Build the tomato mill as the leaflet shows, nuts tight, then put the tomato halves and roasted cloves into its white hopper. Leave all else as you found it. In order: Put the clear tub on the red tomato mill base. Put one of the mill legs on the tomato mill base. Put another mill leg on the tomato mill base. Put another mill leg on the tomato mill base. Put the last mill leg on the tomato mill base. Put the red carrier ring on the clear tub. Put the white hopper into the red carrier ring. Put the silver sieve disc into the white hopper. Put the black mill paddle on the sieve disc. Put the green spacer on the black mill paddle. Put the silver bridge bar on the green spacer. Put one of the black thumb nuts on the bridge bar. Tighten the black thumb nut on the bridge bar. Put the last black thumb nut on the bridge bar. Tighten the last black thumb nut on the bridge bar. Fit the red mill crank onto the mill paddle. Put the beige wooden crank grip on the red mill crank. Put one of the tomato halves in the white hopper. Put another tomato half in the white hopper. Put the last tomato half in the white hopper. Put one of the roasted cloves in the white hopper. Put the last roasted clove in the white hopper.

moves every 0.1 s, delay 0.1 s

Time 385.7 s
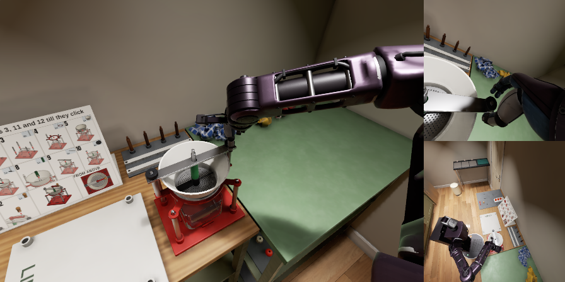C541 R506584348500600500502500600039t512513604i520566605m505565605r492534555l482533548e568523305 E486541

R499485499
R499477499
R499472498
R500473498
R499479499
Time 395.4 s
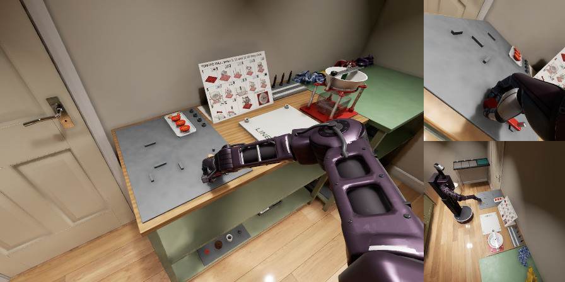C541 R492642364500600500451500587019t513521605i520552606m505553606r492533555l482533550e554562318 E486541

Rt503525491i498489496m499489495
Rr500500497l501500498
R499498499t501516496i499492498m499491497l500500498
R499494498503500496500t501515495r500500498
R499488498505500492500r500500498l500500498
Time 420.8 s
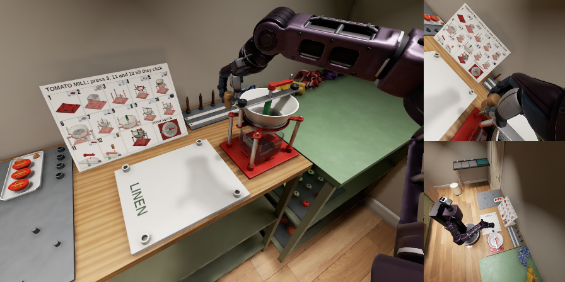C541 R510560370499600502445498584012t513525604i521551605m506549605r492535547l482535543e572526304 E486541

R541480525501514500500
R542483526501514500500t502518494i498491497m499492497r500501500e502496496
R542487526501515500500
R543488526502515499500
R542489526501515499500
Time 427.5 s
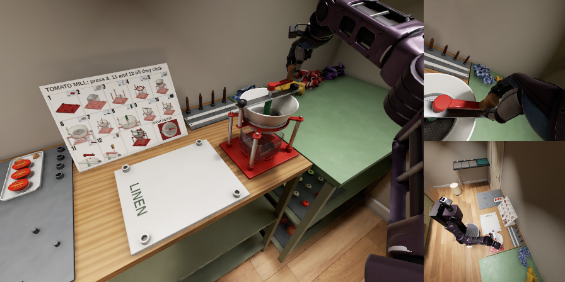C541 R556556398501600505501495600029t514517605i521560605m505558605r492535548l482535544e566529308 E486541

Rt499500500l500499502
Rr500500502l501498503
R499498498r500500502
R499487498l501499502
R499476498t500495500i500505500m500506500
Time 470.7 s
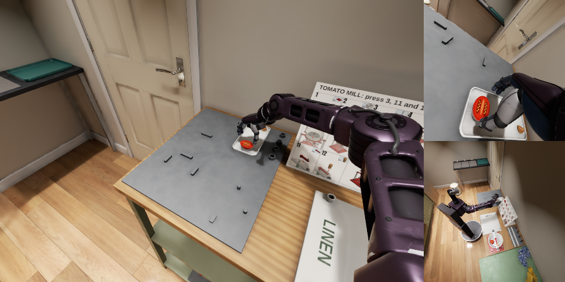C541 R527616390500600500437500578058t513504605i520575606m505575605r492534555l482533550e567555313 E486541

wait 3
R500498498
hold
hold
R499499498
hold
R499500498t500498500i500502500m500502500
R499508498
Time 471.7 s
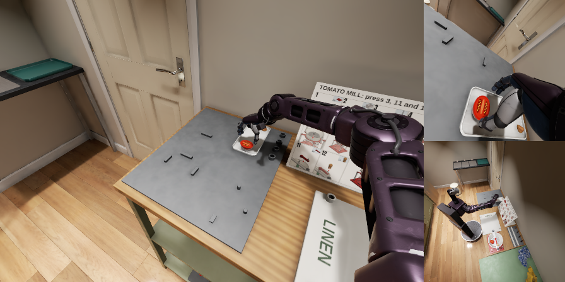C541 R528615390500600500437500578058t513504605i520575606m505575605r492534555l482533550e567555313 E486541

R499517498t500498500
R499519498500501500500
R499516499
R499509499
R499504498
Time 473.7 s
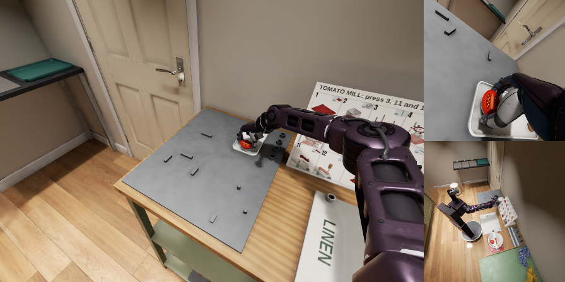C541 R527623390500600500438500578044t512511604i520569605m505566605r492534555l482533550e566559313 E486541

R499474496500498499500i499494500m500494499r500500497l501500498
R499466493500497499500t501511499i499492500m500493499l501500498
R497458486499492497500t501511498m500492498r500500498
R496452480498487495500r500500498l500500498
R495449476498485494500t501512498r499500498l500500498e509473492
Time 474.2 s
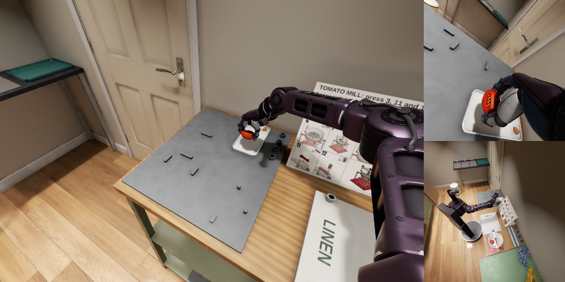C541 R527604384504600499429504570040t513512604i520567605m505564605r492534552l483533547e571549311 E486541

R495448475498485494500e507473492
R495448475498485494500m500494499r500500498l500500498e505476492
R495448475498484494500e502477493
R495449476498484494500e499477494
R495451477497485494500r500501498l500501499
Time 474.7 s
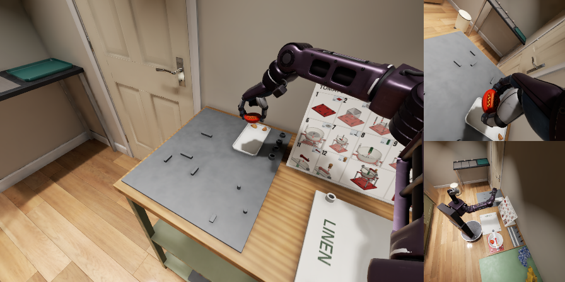C541 R525580373514599500415513551040t513512604i520567605m505564605r492534549l482533544e573538307 E486541

R495460480498488495500
R496471485498491496500e495484497
R498484492
hold
Rt500512499r499501499l500501499
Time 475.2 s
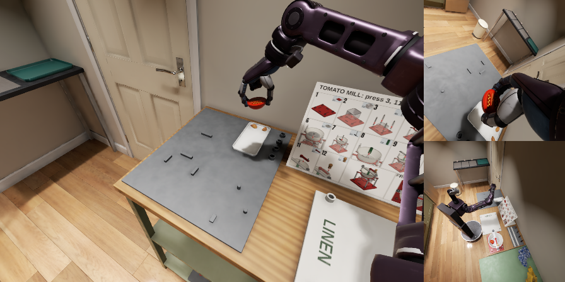C541 R524565366521598500409520536040t513512604i520567605m505564605r492535548l482534543e571529305 E486541

hold
hold
R498499498
B499498499
B495494495
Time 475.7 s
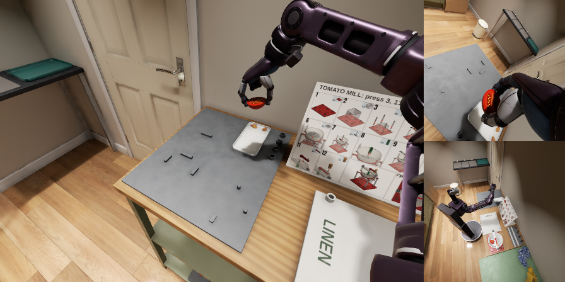C541 R524565366521598499409520536040t512512604i520567605m505564605r491536547l482535543e572529305 E486541

B489487489
B482480483
B477474477
B472468473
B467463468
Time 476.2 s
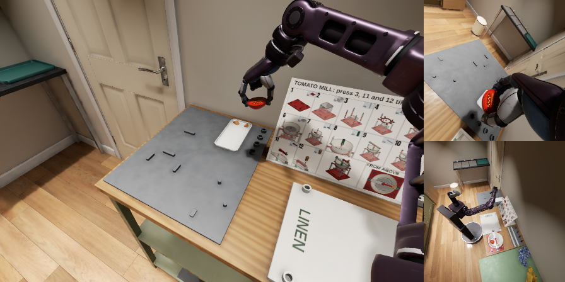C541 R524564366521598499409520536040t512512604i520567605m505564605r491536547l482535543e569529307 E486541

B462458464
B458454460
B455451457
B454450456
B453448455
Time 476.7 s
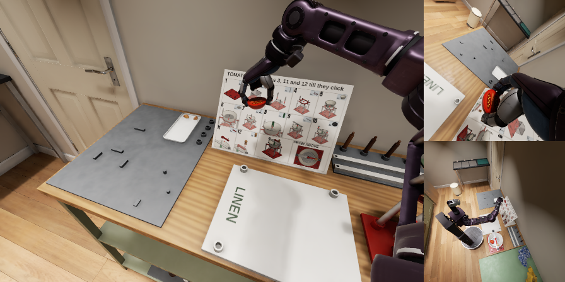C541 R524565366521598499409519536040t512512604i520567605m505564605r491536547l482535543e571529305 E486541

B452447454
B453449455
B454450456
R498499498 B456452458
B458454460
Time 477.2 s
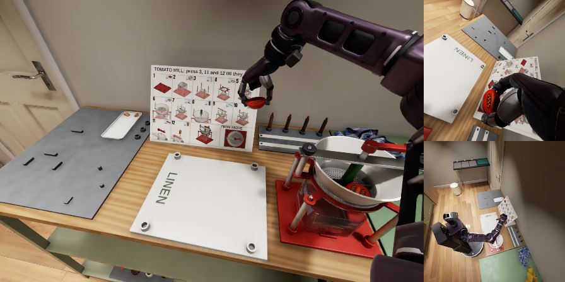C541 R524565366521598499409520536040t512512604i520567605m505564605r491536547l482535543e571529305 E486541

B462458464
B467463468
Rt502512498r500501500 B472469473
B477474478
B483481483
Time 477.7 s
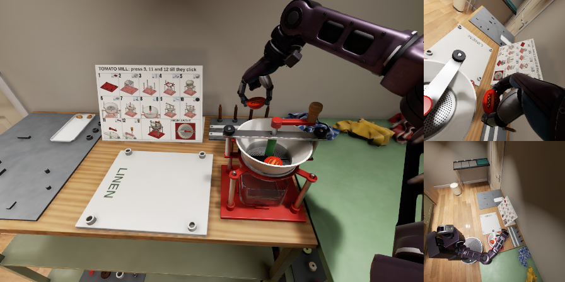C541 R523565366521598500409519536040t513512604i520567606m505564605r491536547l482535543e570529306 E486541

B489487489
hold
hold
hold
hold
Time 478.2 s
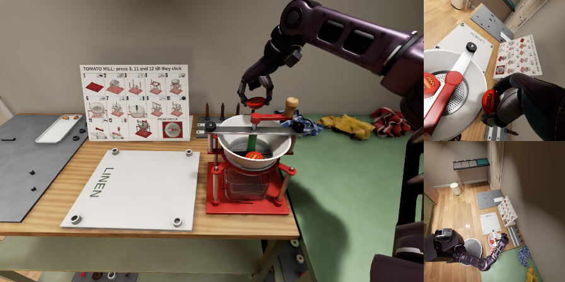C541 R524565366521598499409520536040t513512604i520567606m505564605r491536547l482535543e571529305 E486541

hold
hold
hold
hold
R498492493500496498500t500512499e500494497
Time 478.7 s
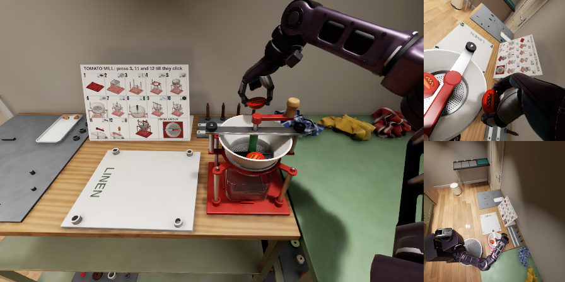C541 R524565366521598499409520536040t513512604i520567606m505564605r491536547l482535543e571529305 E486541

R498485486501492497500e500486494
R497479480501489496500e500480490
R497477477501488495500e499478489
R497485480500489495500e500484491
R498497485500492497500e502492494
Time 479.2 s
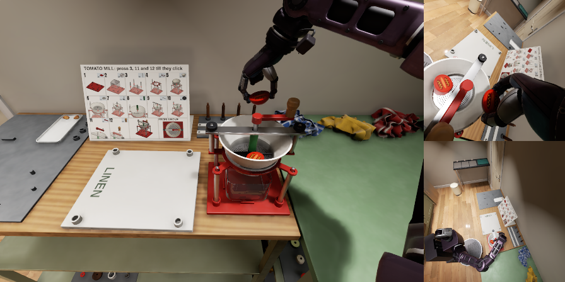C541 R523556358527596505406525521040t512512604i520567606m505564605r491536547l482535543e571521302 E486541

R499511492500495498500e504500497
R499520497
R499522499
R499519499
R499511499
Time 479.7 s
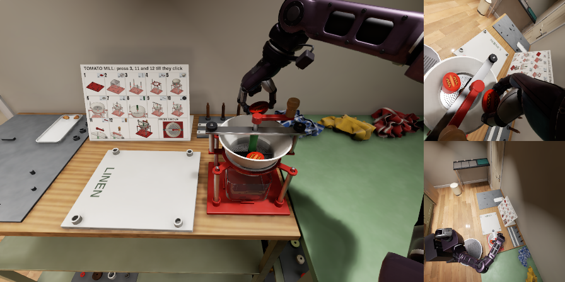C541 R523565356529595506405528515040t512512604i520567606m505564605r491536547l482535543e573522301 E486541

R499503499
R499500499
hold
hold
R500512499
R500525499
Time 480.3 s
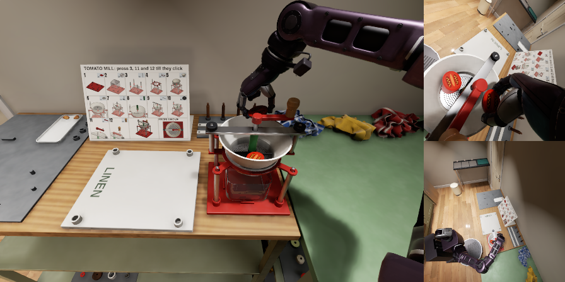C541 R523568356529595506405528515040t512512604i520567606m505564605r491536547l482535543e574524301 E486541

R500532499
R499531499e504510502
R499526498e503507501
R499519498t500509499i500496499m500496499
R499510499t500503500i500499500m500499500
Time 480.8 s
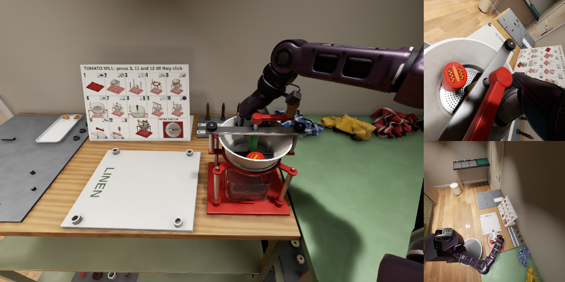C541 R524582356529595506405528515040t512512604i520567606m505564605r491536547l482535543e576528302 E486541

R499503499t500499500i500501500m500501500
Rt500497500i500503500m500503500
Rt500496500i500504500m500504500
hold
hold
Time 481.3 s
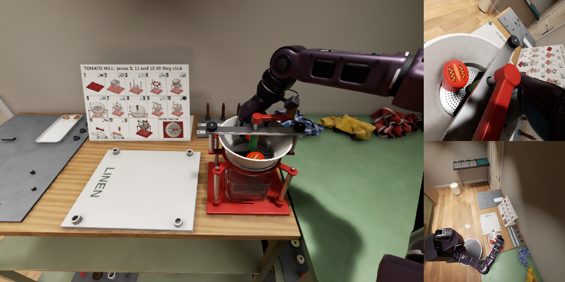C541 R523583356529595506405528515048t512508605i520571605m506568605r491536547l482535543e576529302 E486541

Ri499500500m500503500r500498502l500499503
Rr500499503
Rr500498506l500498505
Rr500500504l500499503
hold
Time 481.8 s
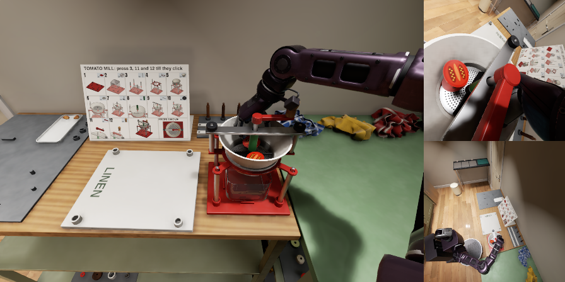C541 R523583356529595506405528515051t512507605i519571605m506571605r491534552l481533547e576529302 E486541

Rr500500502l501500501
R499497499l501500501
R499485499r500500502l501500501
R499470499l500500501
R499460499r500500501l500500502
R500455499500501500500t500506500i500495500m500494500r500499501e495482494
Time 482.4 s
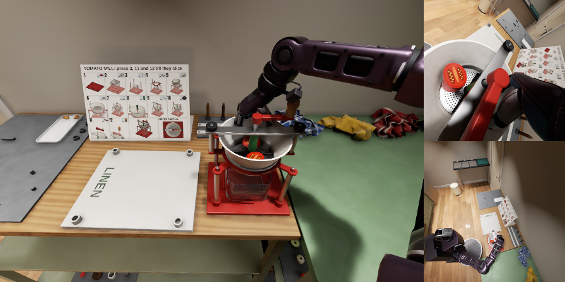C541 R523575356529596507405528515051t512507605i519571605m506571605r491535555l482533549e575526301 E486541

R506455499500505501500t500501500i500497500m500497500e497482492
R514457499500509501500t501506500m500497500r500499500l501500499e501485490
R522462500500513501500t500504500i501496500m500496500l501500500
R528467500500517502500i501495500m500495500
R530480500501519502500t500504500i500495500m500495500
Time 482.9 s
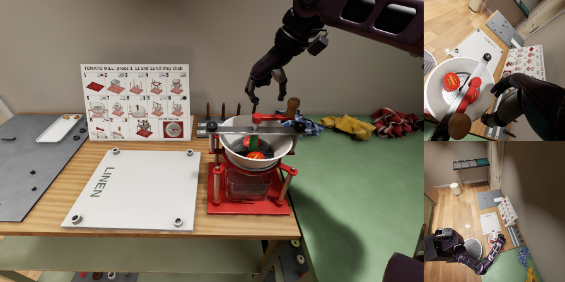C541 R531553356527596502408526529040t513513605i520566605m506565605r492533555l482533550e577519296 E486541

R530494501501519502500t500504500i500495500m500495500
R531508501500519502500t500504500i500496500m500497500
R531518501500519502500t500501500i500499500m500499500e521512486
R530525500501519502500t500506499i500496499m500497499l500500499e521513486
R530528500501519501500t500502500i500498500m500499500l499500500
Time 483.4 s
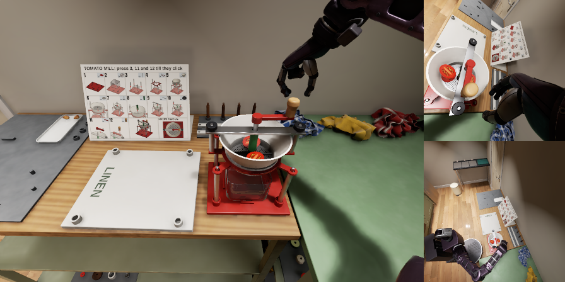C541 R547555357522597494423521560030t513517605i520561605m505560605r492533555l482533550e587524289 E486541

R530530500501518502500t500506499i500496499m500497499l500500499
R528529500501517502500t500499500i500501500m500501500l500500501
R523523500500514501500
R516516500500511501500e509516495
R508508499e506512497
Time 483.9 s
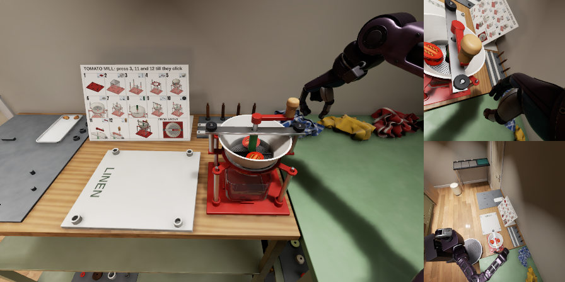C541 R562570357516598489444519581026t513520604i520559605m505559605r492533555l482533550e594534284 E486541

R502503499
hold
hold
hold
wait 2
R499499500500501500500
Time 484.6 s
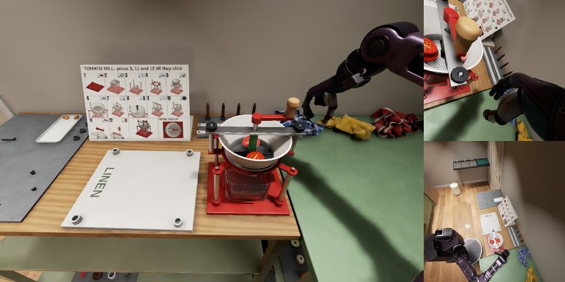C541 R563571357515598488446518582027t513519604i520559605m505559605r492533555l482533550e595535284 E486541

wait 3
Rt500499501i500502501
Rt500493502i499509502m499493497
Rt500483502i497518502m499480481
Rt501478500i496522500m499479468
Rt500478498i495518498m501486466
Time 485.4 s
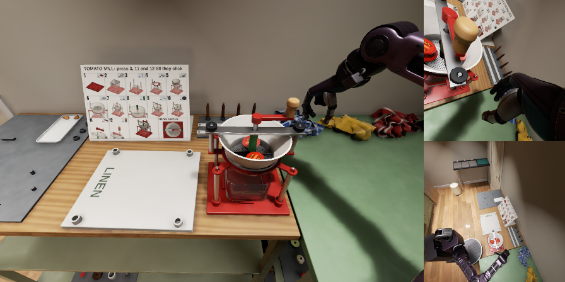C541 R563571357515598488447518583038t512508606i519572607m503545594r492533555l482533550e595535284 E486541

Rt500485497i495513497m501495478
hold
Rm500499495
Rm500500496
B502502502
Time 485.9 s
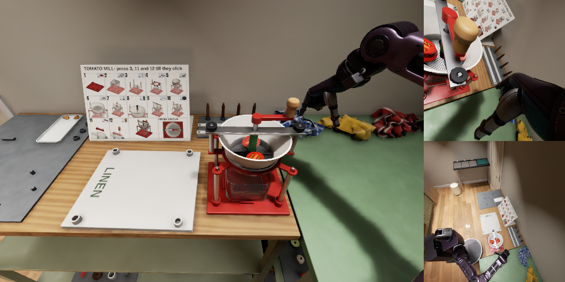C541 R563571357515598488447518583059t513490603i513587605m505536565r492533555l482533550e595535284 E486541

B508508507
B516517514
R495500502 B524527522
B531535529
R496500502500500499500 B537541534
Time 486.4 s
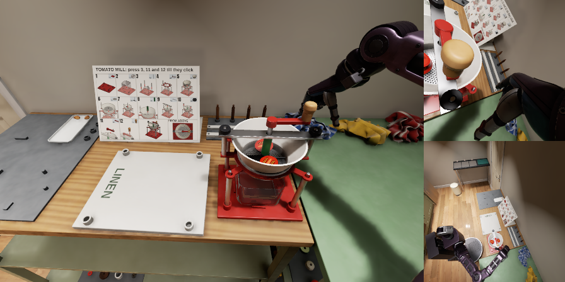C541 R562571357515598488447518583059t513490603i513587604m505536562r492533555l482533550e590535287 E486541

B541545538
B543548540
B543548540
B543547539
B540544537
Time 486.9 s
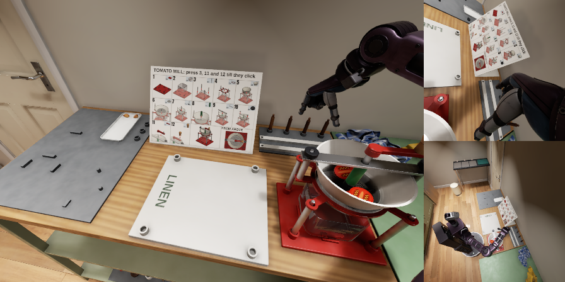C541 R563571357516598488447518583059t513490603i513587604m505536562r492533555l482533550e591535287 E486541

R500500498 B535539533
B529533528
B522524521
B514516513
B506507506
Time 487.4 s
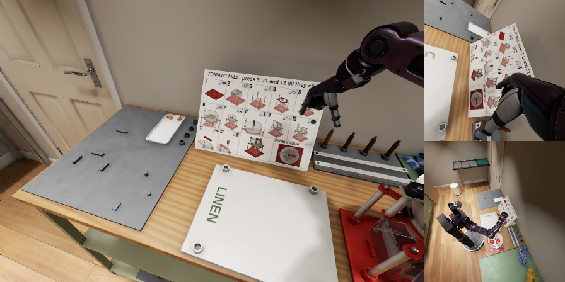C541 R564571357516598488447519583059t513490603i513587604m505536562r492533555l482533550e596535283 E486541

hold
B501500500
B502501501
B502502502
B503503503
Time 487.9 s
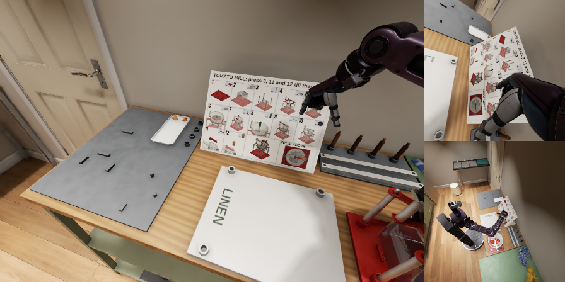C541 R563571357515598489447518583059t513490603i513587604m505536562r492533555l482533550e594535284 E486541

B504504503
B504504503
B504505504
B505506505
B506506505
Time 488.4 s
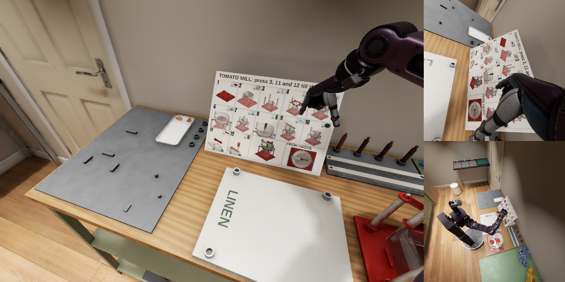C541 R563571357516598488447518583059t513490603i513587604m505536562r492533555l482533550e594535284 E486541

B506506505
B507507506
B507507506
B507507506
B507507506
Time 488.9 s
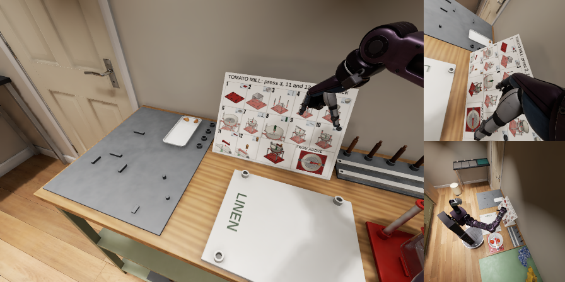C541 R563571357516598488447518583059t513490603i513587604m505536562r492533555l482533550e595535284 E486541

B507508507
B507508507
B508508507
B508508507
B508508507
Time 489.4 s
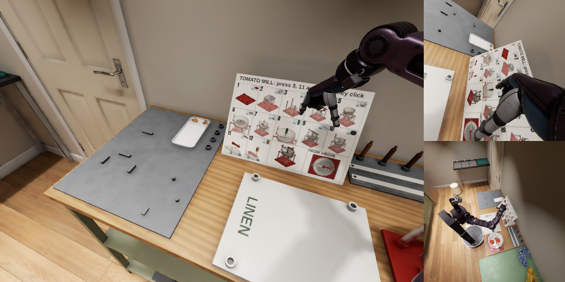C541 R563571357516598488447518583059t513490603i513587604m505536562r492533555l482533550e594535285 E486541

B507508506
B507508506
B507507506
B507507506
B506507506
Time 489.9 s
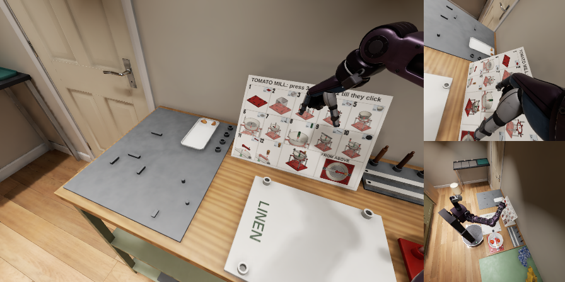C541 R563571357516598488447518583059t513490603i513587604m505536562r492533555l482533550e595535284 E486541

B506506506
B506506505
B505505504
B504505504
B504504504
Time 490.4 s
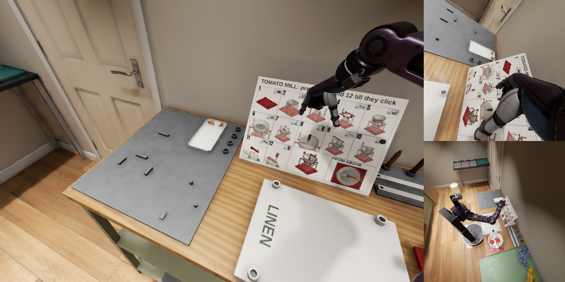C541 R563571357516598488447518583059t513490603i513587604m505536562r492533555l482533550e595535284 E486541

B503504503
B503503503
hold
B502501501
hold
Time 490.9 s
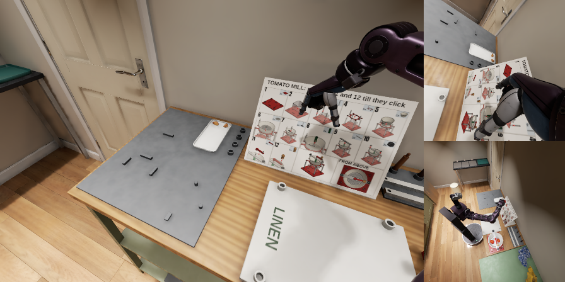C541 R563571357516598488447518583059t513490603i513587604m505536562r492533555l482533550e595535284 E486541

hold
hold
hold
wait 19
B498499499
hold
